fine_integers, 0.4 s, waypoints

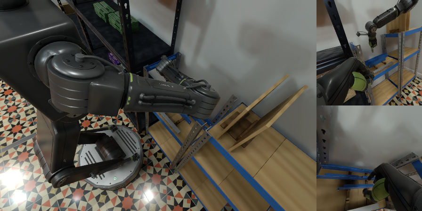R 489 -158 192, -2 3 -100, 84 -55 -3, 17, tips 15 25 124, 15 69 125, 6 44 74, -10 41 66, -21 40 60. L 194 62 224, 12 -57 -81, -89 30 -34, 0, tips 14 -42 123, 22 -51 126, 4 -49 125, -12 -51 122, -28 -53 110. Base. Camera 20 -465 828, 41 39 -83, 75 -66 5
48898,-15815,19152,-27340,-14774,37,1663,1483,2461,12389,1516,6885,12544,610,4363,7407,-1009,4061,6639,-2108,3952,5953,19399,6203,22382,15270,-23472,8373,0,1432,-4201,12307,2173,-5115,12553,434,-4924,12497,-1230,-5087,12174,-2762,-5286,10964,0,0,0

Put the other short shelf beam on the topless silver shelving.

49658,-20500,7429,-23575,-21631,-937,1674,1471,2476,12388,1496,6926,12529,599,4379,7435,-1015,4081,6579,-2166,3936,5894,19400,6173,22397,15274,-23473,8374,0,1448,-4398,12239,2165,-4901,12545,441,-4877,12477,-1230,-5140,12171,-2758,-5281,10965,-5,-2,-1
